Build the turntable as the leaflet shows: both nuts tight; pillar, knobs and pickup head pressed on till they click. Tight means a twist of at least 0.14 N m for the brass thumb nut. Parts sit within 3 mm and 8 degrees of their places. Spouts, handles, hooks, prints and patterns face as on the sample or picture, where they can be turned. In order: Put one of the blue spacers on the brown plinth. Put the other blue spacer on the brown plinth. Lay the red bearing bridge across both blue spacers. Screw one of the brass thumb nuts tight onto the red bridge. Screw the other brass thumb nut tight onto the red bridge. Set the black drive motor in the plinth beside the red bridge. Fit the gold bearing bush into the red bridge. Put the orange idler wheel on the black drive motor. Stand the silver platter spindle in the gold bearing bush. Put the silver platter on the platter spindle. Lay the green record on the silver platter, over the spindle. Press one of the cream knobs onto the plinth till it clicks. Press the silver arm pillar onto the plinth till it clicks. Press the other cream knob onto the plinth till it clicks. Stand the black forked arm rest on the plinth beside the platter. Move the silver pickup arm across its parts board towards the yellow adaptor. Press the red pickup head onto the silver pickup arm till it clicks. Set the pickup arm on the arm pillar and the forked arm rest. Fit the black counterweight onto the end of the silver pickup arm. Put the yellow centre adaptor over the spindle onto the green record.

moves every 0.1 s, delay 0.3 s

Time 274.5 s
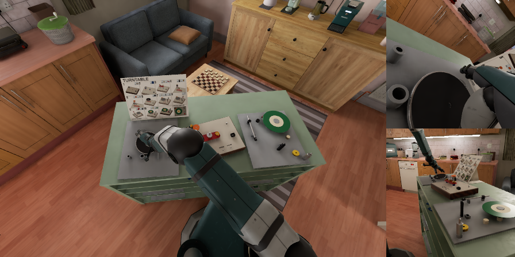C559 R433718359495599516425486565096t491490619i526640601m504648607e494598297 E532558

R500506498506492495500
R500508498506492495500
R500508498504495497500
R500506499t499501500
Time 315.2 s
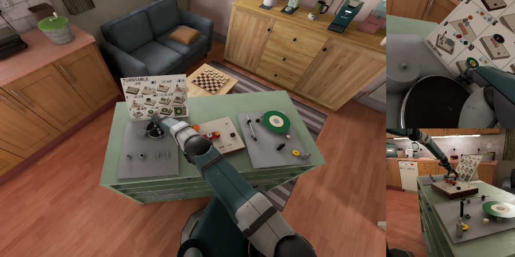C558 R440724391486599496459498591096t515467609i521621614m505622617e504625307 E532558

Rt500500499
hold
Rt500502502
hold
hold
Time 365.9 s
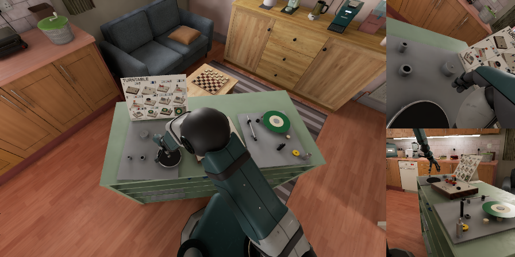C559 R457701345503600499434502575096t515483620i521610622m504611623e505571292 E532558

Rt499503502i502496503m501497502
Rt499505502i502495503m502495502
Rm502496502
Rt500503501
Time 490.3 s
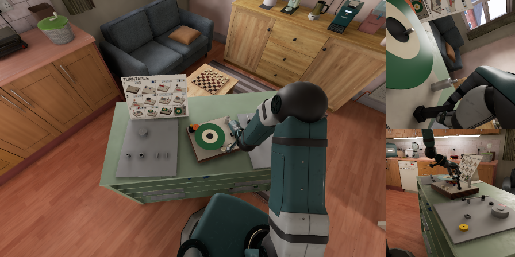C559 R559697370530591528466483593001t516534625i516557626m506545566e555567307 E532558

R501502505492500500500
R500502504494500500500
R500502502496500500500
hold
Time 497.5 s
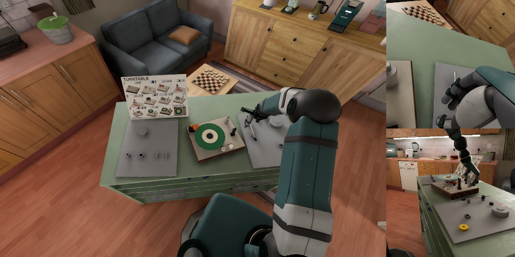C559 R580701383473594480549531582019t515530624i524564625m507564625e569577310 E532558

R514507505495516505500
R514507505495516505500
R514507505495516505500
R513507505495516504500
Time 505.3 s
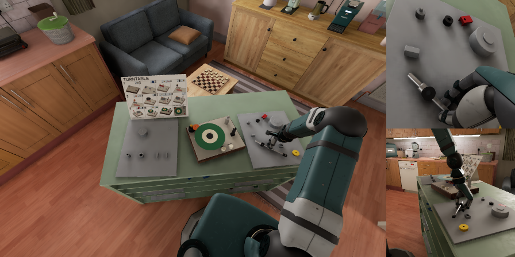C559 R613721355483594470546534582004t515537624i524557625m506556626e590585306 E532558

R499501498511500494500i500499500
R499501498507500496500
hold
hold
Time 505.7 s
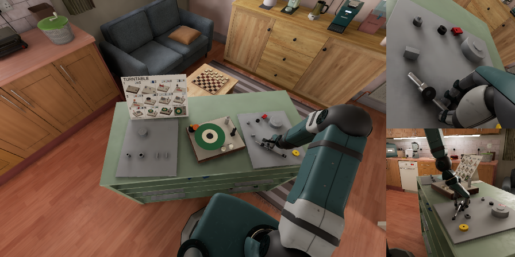C559 R613722354493599488549513586004t515537624i524557625m506556626e590584305 E532558

hold
R500500500
Rt500504499m500497499
Rt500501500i500499500m500499500
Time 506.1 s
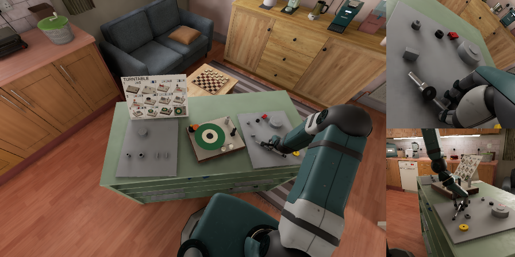C559 R613722354496600493549508587004t515538624i524557625m506556626e590584305 E532558

Rt500499500i500501500m500501500
Rt500497500i500504500m500503500
Rt500495500i500506500m500505500
Rt500491500i500507500m500511499
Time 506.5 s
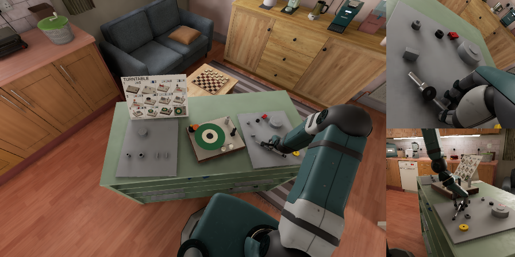C559 R613722354496600492549509587005t515537625i524557625m507556626e590584305 E532558

Rt500493500m500511499
Rm500509499
Ri500502500m500501500
Rm500497500
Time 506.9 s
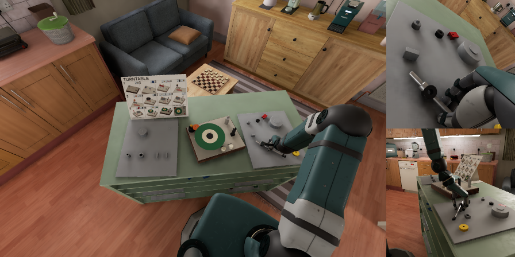C559 R613722354496600492549509587018t515531625i524563625m507564625e590584306 E532558

R500499500
R500492500m500498500
R500484500
R500479500
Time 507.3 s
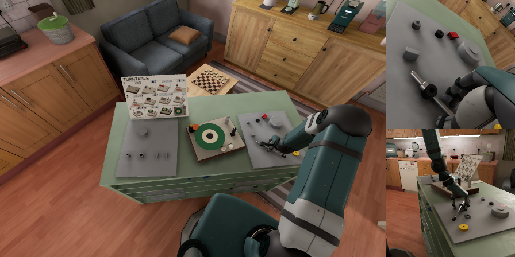C559 R613722354496600492549509587023t515528624i524565625m507567625e590584305 E532558

R500479500
R500483500
R500488500
R500494500
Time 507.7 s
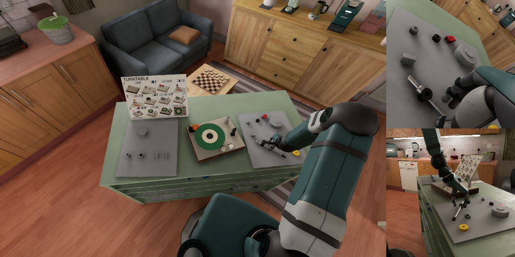C559 R613715354496600493549509587023t515528624i524566625m506566625e589577303 E532558

hold
hold
hold
Rt500496501i499506502m500496498
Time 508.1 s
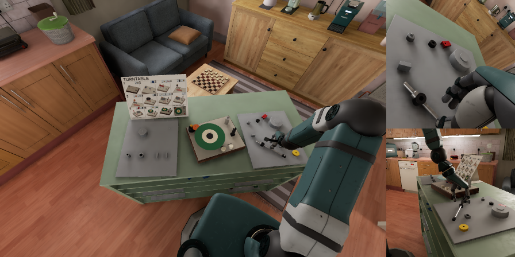C559 R613711354496600492549509587023t515528624i524566625m506566625e588575302 E532558

Rt500484502i497519503m499484486
Rt500470501i494531501m499480469
Rt501466498i495532497m499482460
Rt501474496i494521495m501492468
Rm501499480
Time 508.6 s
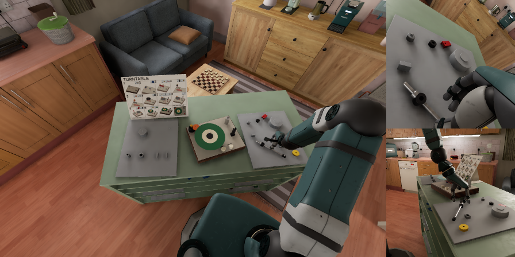C559 R613711354496600492549509587039t514513627i521584628m505550610e588575302 E532558

hold
Rm500501496
hold
Rm500500499
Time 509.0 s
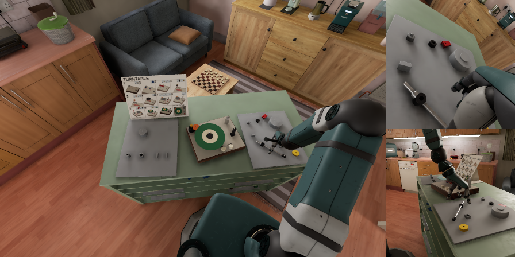C559 R613711354496600492549509587069t515488623i516601625m506543576e588575302 E532558

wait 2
R502494509502502501500t500516502i500490500
R505489520504504502500t500518502i500489500
R508491533506507504500t500516501
R510495543507510505500t500511500i500490500
R511498549508511506500t500511500i500488500
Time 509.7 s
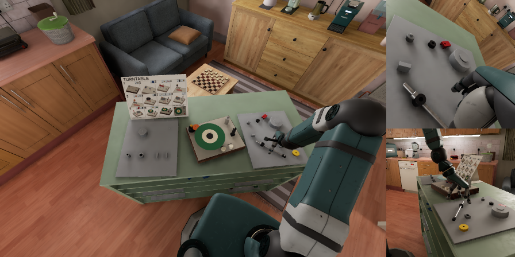C559 R614709357495600494551507586060t515495624i515596626m506544574e588574302 E532558

R511500551509511506500t500506500i500488500
R511501551510511506500t500504500i500496500
R511503550510511506500t500503500i500497500
R510506549509511507500
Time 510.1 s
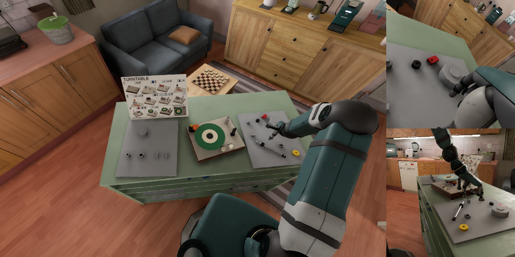C559 R618707376487599506562503578036t515511625i516582626m506544574e587582306 E532558

R508508546509510506500t500503500
R506510539508507505500i500496500m500500499
R504512530506505504500t500504499i500495499m500500497
R501513519504503502500t500501500i500501500m500500501
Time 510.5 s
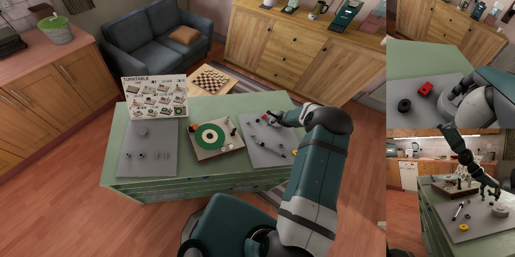C559 R622709399479595521574501567031t515515625i516577626m506544574e588597312 E532558

R499513510m500500501
R499508504501500500500
hold
hold
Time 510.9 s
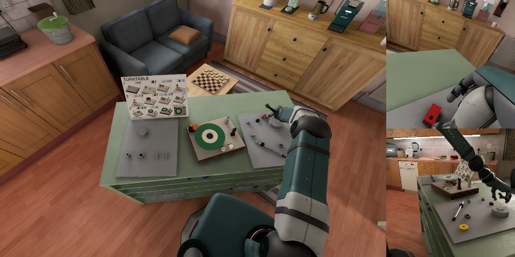C559 R623714410476593529578500563027t515517624i516575625m506543574e587610314 E532558

hold
hold
R498507502
R496514504
R496515504501500500500
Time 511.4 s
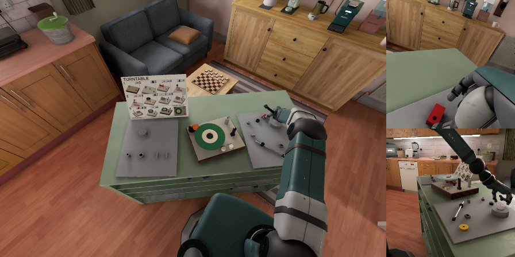C559 R623715411476593530578500563029t515516625i516577626m506543574e587610314 E532558

R497511503501500500500
hold
R499502500
hold
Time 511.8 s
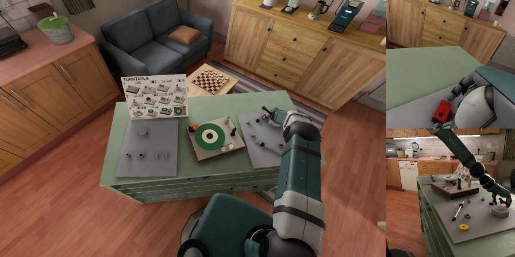C559 R621721412476592530578500563029t515516625i516577626m506543574e586617314 E532558

R500500500
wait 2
Rt500506500i500495500
hold
Ri500495500
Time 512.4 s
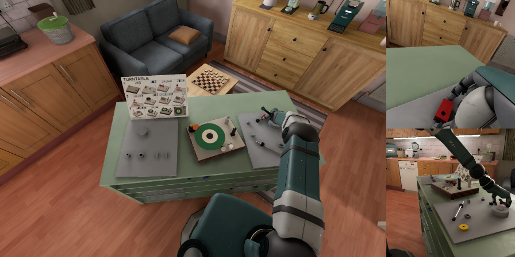C559 R621721413476592530578500563029t515516625i516577626m506543574e586617314 E532558

Rt500505500i500495500
Ri499495500
Rt499501500i499497500
Rt500503499i500496499
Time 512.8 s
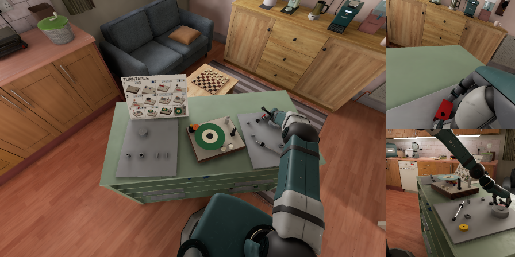C559 R621721413476592530578500563020t515522625i516572626m506543574e586617314 E532558

Rt500508498i501492498m500500497
Rt501510498i502491498
Rt500511498i501490498m500500497
R500493499m500500497
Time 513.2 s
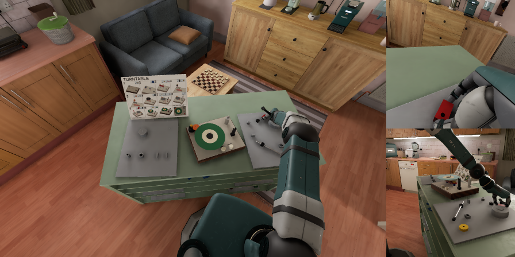C559 R621721413476592530578500563019t515523624i515570625m506543574e586617314 E532558

R499482498t501510498m500500497
R495477487m500500497
R488480469
R483488457m500500497
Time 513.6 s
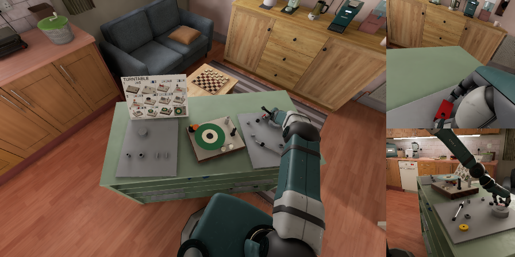C559 R621718412476592531578499563018t515524624i515570625m506544569e586613314 E532558

R481498453
R482508458
R486516467m500500497
R491518478499500501500
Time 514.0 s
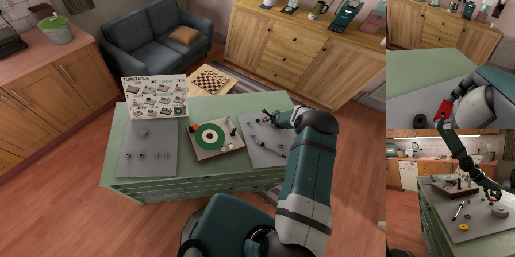C558 R615712396476592531578499563018t515524624i515570625m506544566e585594312 E532558

R496518489
R498513497m500501499
hold
R500501500
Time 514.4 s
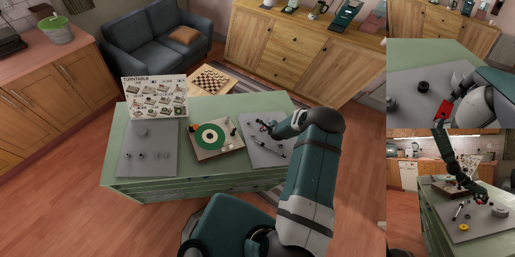C559 R610719386476592530578500562018t515524624i515570625m506544563e586594312 E532558

R501499500500500500500
hold
R500500500
hold
R500501500t500508498i501491498
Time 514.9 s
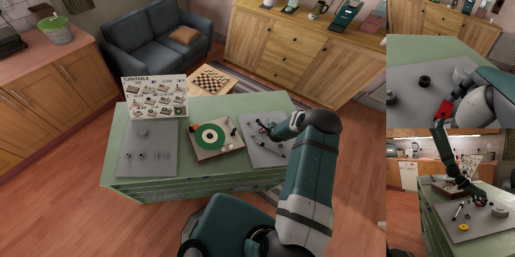C559 R610721386476592530578500562018t515524624i515570625m506545563e586596312 E532558

R500502500i501492498
R500502499504504502500
R501501498507509505500t500508499i501493499
R501502497509510507500t500507499
R500502498510510506500m500500501
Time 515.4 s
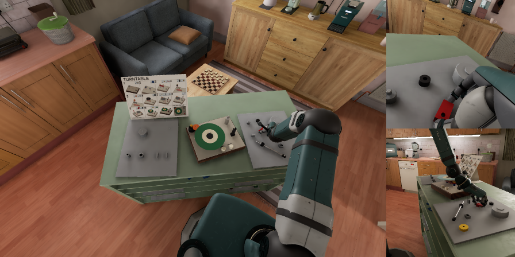C559 R610721386476591533580499561019t515523624i515570625m506545563e586596312 E532558

R500502498510509506500
R500502498509508506500
R500502498510507505500
R500502498510507504500
